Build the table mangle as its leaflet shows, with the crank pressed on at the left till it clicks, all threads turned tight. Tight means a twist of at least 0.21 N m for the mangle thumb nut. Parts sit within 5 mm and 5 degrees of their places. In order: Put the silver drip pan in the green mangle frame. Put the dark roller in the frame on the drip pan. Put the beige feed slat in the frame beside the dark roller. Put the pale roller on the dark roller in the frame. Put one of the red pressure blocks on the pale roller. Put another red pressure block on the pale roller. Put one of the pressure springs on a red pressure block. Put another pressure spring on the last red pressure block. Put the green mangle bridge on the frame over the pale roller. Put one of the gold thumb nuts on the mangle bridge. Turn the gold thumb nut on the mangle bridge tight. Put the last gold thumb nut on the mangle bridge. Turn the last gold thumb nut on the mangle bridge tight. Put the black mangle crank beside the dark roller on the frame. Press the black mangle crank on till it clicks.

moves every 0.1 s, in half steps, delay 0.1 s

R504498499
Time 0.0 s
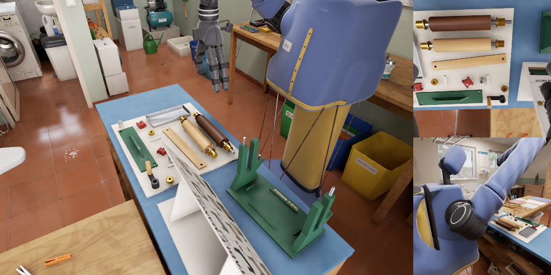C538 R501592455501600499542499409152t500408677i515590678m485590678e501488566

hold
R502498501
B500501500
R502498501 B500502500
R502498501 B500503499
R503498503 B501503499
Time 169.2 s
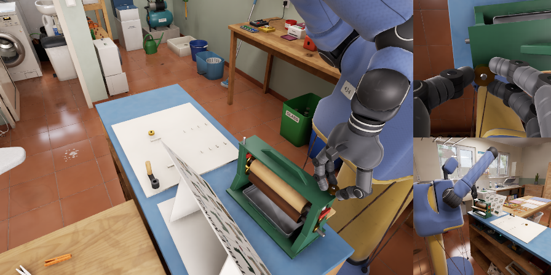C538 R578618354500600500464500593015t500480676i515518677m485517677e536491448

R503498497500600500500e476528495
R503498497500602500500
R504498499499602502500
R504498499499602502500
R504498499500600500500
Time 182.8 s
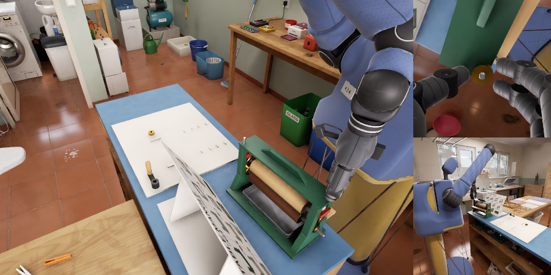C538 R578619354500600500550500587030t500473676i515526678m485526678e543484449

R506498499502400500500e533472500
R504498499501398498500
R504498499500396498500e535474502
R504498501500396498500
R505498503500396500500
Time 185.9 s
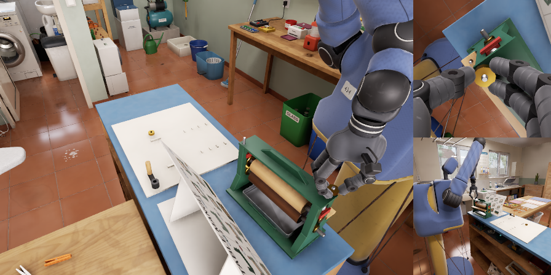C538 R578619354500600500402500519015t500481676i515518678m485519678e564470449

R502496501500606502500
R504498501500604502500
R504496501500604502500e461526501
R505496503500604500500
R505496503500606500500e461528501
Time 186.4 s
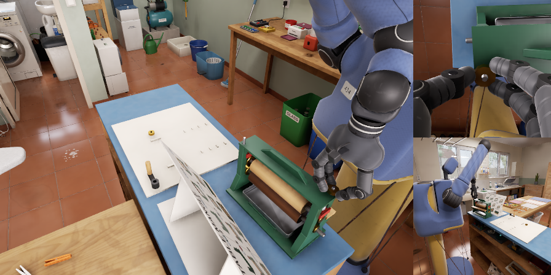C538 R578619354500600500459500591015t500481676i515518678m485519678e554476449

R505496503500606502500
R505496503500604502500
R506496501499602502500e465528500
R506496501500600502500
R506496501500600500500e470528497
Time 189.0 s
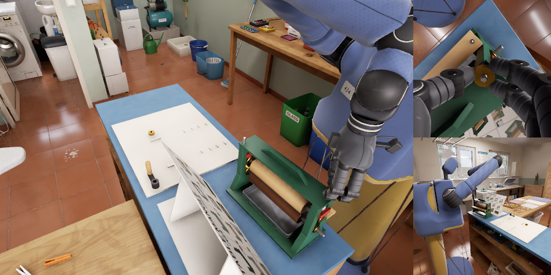C538 R578619355500600500476500403016t500479677i515518678m485519679e524507446

R504496499502492500500t500497500i500502500m500503500
R504496499502472500500t500496499i500504499m500504499e507488504
R502498500500446500500t500494500i500507500m500507499
R500498500500422500500t500497500m500505499
R500498500500408500500m500503500e514478507
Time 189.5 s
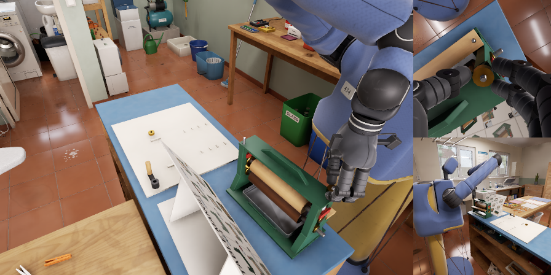C538 R578619355500600500497500400026t500474676i515522678m485524678e526504446

R500498500502402500500
R502500500502400500500e520474506
R501500498502400500500
R501498498500400498500m500499500e520474506
R501498498500400498500
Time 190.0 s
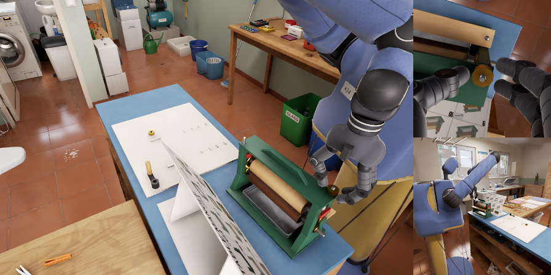C538 R578619355500600501575501434031t500473677i515526678m485527678e531498447

R501498498500400500500
R501498498502400500500e525474502
R503498497502400500500
R504498499500400498500e526472506
R504498499500400498500
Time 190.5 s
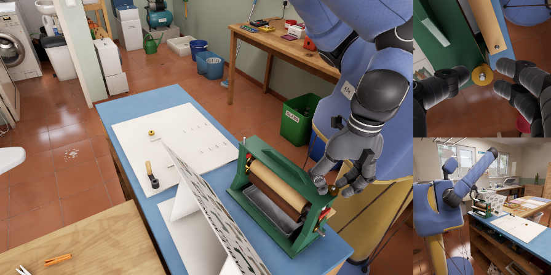C538 R578619355500600501598500520030t500473677i515526678m485526678e537490448

R502496500500400500500
R504498499500400500500e527476502
R503498497501400498500
R504498499501402498500e531474501
R504498499500400500500
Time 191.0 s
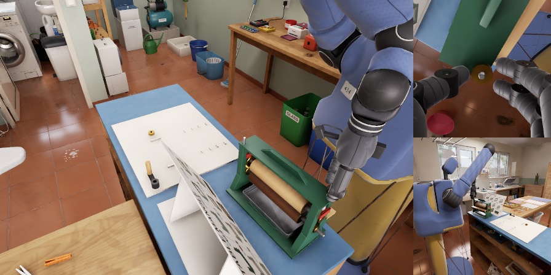C538 R578619354500600501544499590030t500473677i515526678m485526678e545483449

R504498499500398500500
R504498499500396498500e533476502
R504500501500396498500
R502498501500396498500
R502498501502396500500e537476499
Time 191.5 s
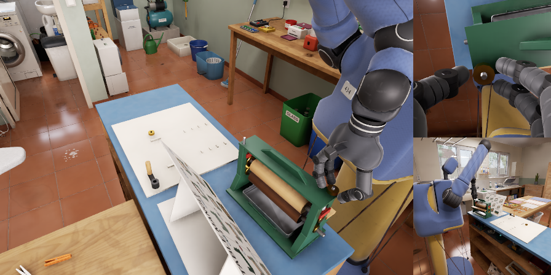C538 R578619354500600500454500589030t500473677i515526678m485526678e555475449

R502498501502394500500
R504498501500396498500e541476498
R502498501500396498500
R502498501500396500500
R502500501502396500500e540482495
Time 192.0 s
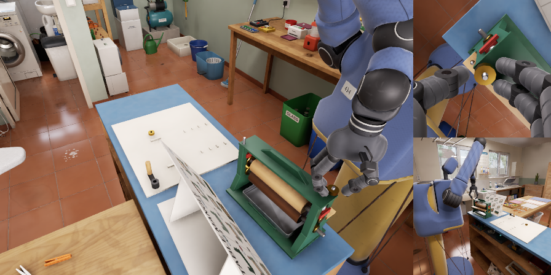C538 R579619355500600500401500513030t500473677i515526678m485526678e566469449

R500498502501396498500
R500498502501422498500e533486498
R502498500500460500500
R502498500
hold
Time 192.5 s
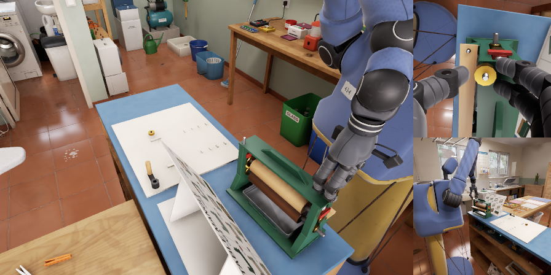C538 R578619355500600500418500442030t500473677i515526678m485526678e575465448

hold
Rt500501500i500499500m500499500
Rt500505500i500495500m500495500
hold
Rt500505500i500495500m500495500
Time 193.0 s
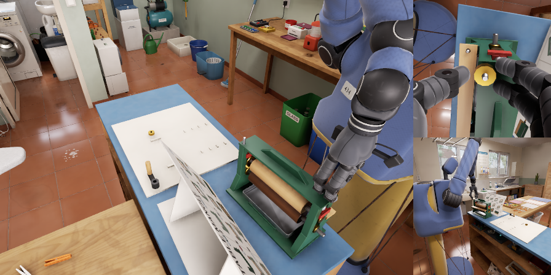C538 R578619355500600500419500442028t500474677i515525678m485525678e575465448

R502498500500502500500t500505500i500495500m500495500
R502500500500506500500t500505500i500498500m500499500
R504500499500514500500t500501500m500499500
R504498499500538500500t500507497i500494498m500494498
R504498499500564500500t500514494i500488495m500487495
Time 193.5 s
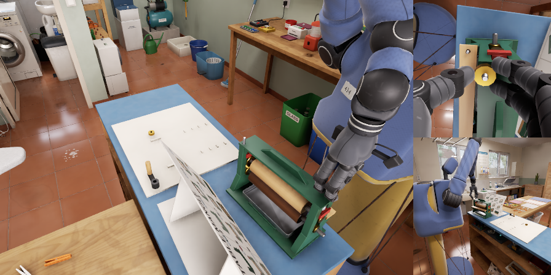C538 R578619355500600500416500446019t500480677i515521679m485521679e574465448

R502500500500586502500t500519492i500484494m500483494
R502498500499598502500e457520502
R502498500499604502500t500518492
R502498500499604502500e457524502
R502498500500604500500
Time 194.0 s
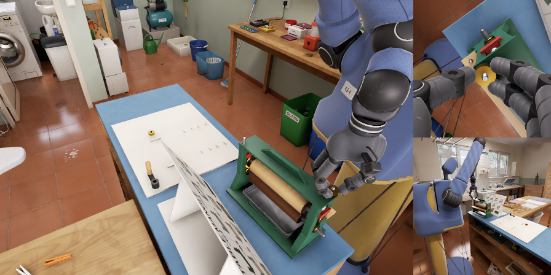C538 R579619354500600500402500520015t500481676i515519678m485518678e564470449

R502496500500604500500e459524502
R502498501500606502500
R502498501500606502500
R502496501500604502500e461528501
R503496503500602502500
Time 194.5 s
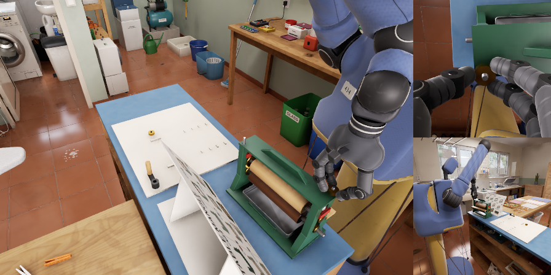C538 R578619354500600500460500592015t500481676i515519678m485518678e553477449

R503496503500600502500
R503498503499602502500e465526500
R503496503499600502500
R505496503500600502500
R505498503500600500500m500488495e468530497
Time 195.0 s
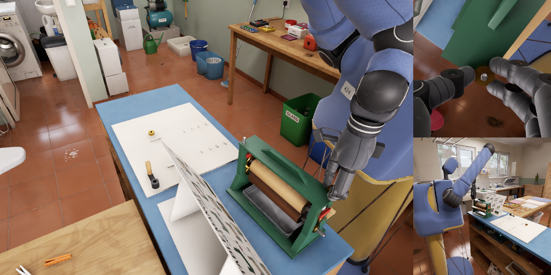C538 R577619354500600500549500587015t500480676i515518678m485517678e544483449

R505496503500600500500
R505496503500600500500
R505496503500600500500e472528496
R507496502500598502500
R507496502500600502500
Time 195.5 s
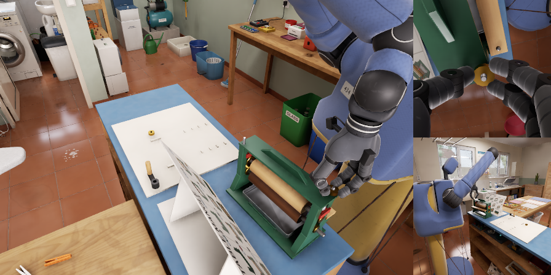C538 R577619355500600500599500514015t500479676i515518678m485517678e536491449

R507496502500600500500e475530498
R507496502498600500500
R508496500499600502500
R508496500500600500500e478528495
R508496500500600500500
